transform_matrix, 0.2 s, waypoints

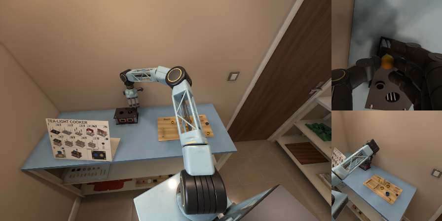R 885 26 1006, -7 0 -100, -98 17 7, 19, tips 0 -21 175, 30 14 177, 0 21 178, -30 15 177. Base. Camera 13 165 1758, 63 -33 -70, -46 -89 0
matrix: -0.175 -0.982 -0.074 0.885 -0.985 0.175 0.005 0.026 0.008 0.073 -0.997 1.006; gripper: 0.019; thumb: 0.000 -0.021 0.175; index: 0.030 0.014 0.177; middle: 0.000 0.021 0.178; ring: -0.030 0.015 0.177
base: 0.000 0.000 0.000

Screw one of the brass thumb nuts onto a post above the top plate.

matrix: -0.174 -0.981 -0.081 0.884 -0.985 0.174 0.009 0.024 0.005 0.082 -0.997 1.005; gripper: 0.004; thumb: 0.000 -0.016 0.173; index: 0.030 0.015 0.177; middle: 0.000 0.012 0.175
